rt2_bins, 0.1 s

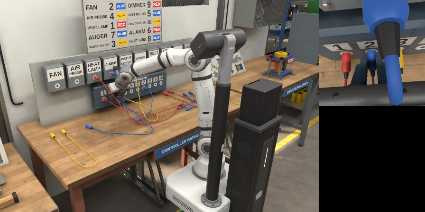R 613 170 92, 65 -1 -76, -2 -100 0, 15. Base. Camera -616 932 661, 68 -61 -40, -67 -75 1

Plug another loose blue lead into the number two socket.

0 128 128 128 128 128 128 255 128 128 128
